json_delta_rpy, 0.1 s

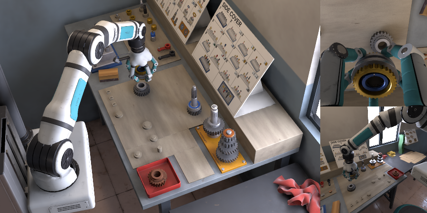R 417 575 936, 4 3 -100, 74 67 5, 58, tips 0 -36 146, 35 -12 146, 23 30 146, -22 30 145, -34 -11 146. Base. Camera 295 -975 2407, 8 67 -74, 98 -18 -6

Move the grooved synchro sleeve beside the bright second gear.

{"arm": {"position": {"x": 0.1, "y": 9.3, "z": -3.7}, "grip": 0.28}}
